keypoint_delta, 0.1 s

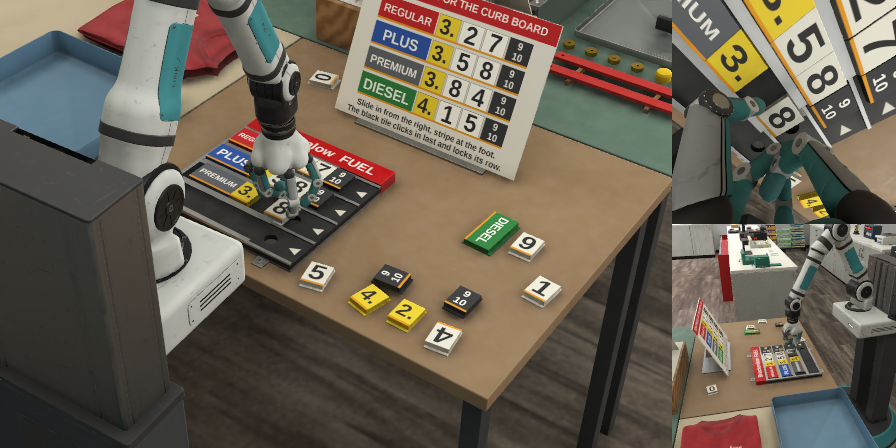R -91 1225 1571, 4 100 0, 82 -4 -57, 59, tips 0 -48 145, -20 7 93, 19 27 146, -19 26 147, 13 4 121. Base. Camera 1280, 0 63 78, 100 0 0

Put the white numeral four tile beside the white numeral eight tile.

R526486473504501496498501502t500502502i500500501m500500500r501500500l502500498 B500500500
